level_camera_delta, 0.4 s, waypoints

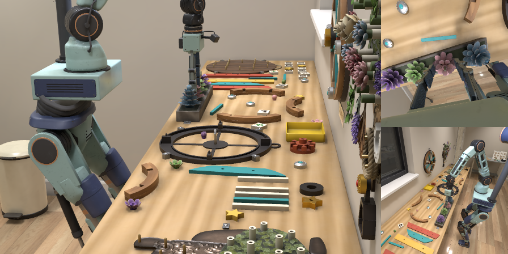R 3 469 2094, 0 100 0, -18 0 -98, 60. Base. Camera 1368, -1 29 96, 100 3 0

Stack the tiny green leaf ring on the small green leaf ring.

R498444477500500500484
